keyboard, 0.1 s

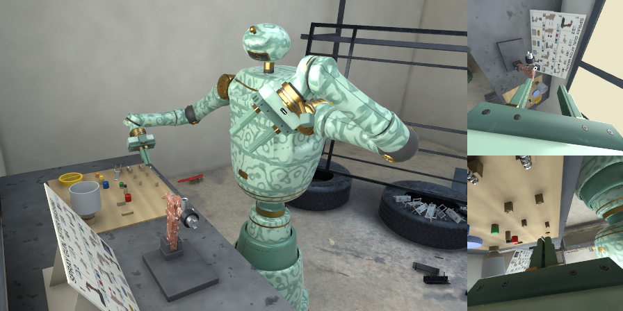R -336 619 1417, 40 65 -65, 85 0 53, 3. L 35 273 779, -71 71 -4, -68 -70 -22, 52. Base. Camera 708, 2 37 93, 100 -4 0

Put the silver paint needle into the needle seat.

R> d3 r13 s20 x2
